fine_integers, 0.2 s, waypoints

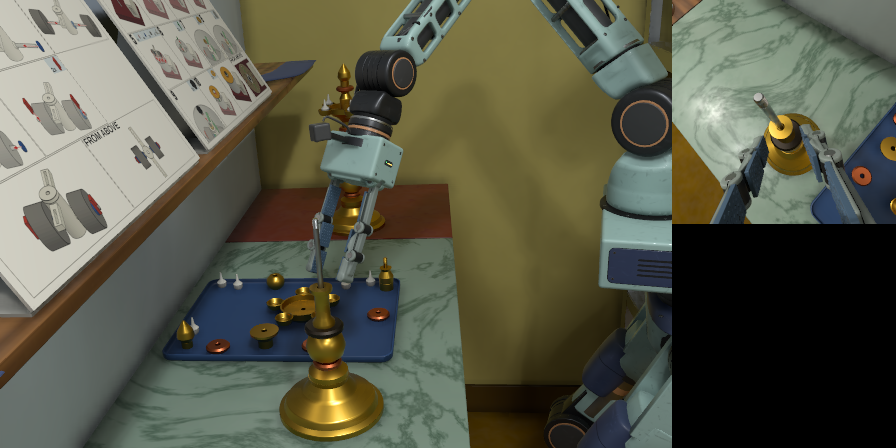R 454 344 227, 18 48 -86, 94 -35 0, 44. Base. Camera 110 1185 630, 34 -87 -36, -94 -34 -7
45384,34403,22689,-22747,-15826,-6292,4385,0,0,0

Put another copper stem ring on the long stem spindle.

44481,29878,24300,-23002,-15541,-6349,4686,-5,4,0
